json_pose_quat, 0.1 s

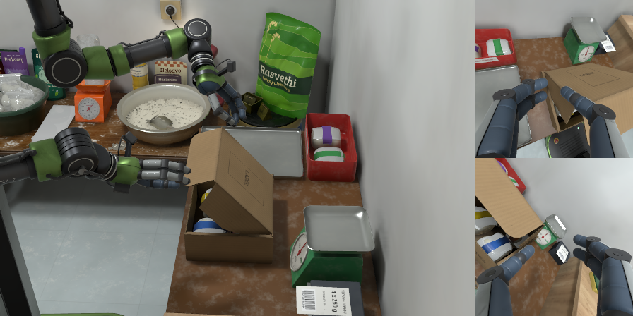R 409 -87 280, 94 14 -32, 35 -54 77, 60, tips 0 -39 145, 12 38 147, -12 38 147. L 537 202 251, 56 -39 -73, -42 -89 16, 20, tips 0 19 145, 12 -18 146, -12 -18 146. Base. Camera 517 -1112 1098, 2 80 -60, 100 -2 0
{"right": {"position": [0.409, -0.087, 0.280], "rotation": [0.225, 0.696, 0.422, 0.536], "gripper": 0.060, "thumb": [0.000, -0.039, 0.145], "index": [0.012, 0.038, 0.147], "middle": [-0.012, 0.038, 0.147]}, "left": {"position": [0.537, 0.202, 0.251], "rotation": [0.150, 0.914, -0.174, 0.334], "gripper": 0.020, "thumb": [0.000, 0.019, 0.145], "index": [0.012, -0.018, 0.146], "middle": [-0.012, -0.018, 0.146]}, "base": [0.000, 0.000, 0.000]}

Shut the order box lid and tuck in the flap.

{"right": {"position": [0.416, -0.051, 0.296], "rotation": [0.303, 0.664, 0.470, 0.496], "thumb": [0.000, -0.040, 0.145], "index": [0.012, 0.039, 0.147]}, "left": {"position": [0.549, 0.152, 0.250], "rotation": [0.170, 0.946, -0.142, 0.235]}}
